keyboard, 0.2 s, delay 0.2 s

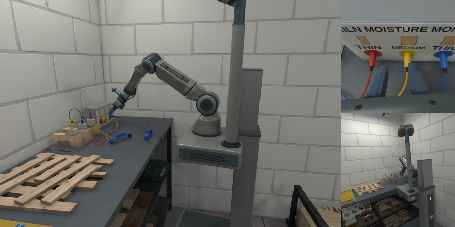R -428 371 1513, -66 75 5, 7 -1 100, 32. Base. Camera 467, 0 24 97, 100 0 0

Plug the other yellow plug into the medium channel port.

> d28 r10 s43 q9
